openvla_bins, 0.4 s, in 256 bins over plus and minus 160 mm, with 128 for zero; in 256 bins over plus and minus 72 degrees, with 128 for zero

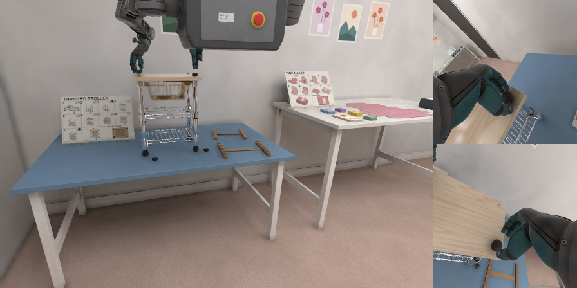R -111 -401 1254, -2 94 35, 0 -35 94, 42, tips 14 19 125, 24 75 125, 6 75 125, -10 40 66. L -433 -410 1348, -1 94 35, 23 -34 91, 38, tips 15 -21 124, 24 -73 125, 6 -73 126, -10 -40 66. Base. Camera 529, 2 -94 -34

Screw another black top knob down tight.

128 128 128 128 128 128 111 128 128 128 128 128 128 128 128 128 128 128 128 128 128 128 128 131 129 65 128 123 128 128 135 128 128 135 128 128 128 128 128 128 128
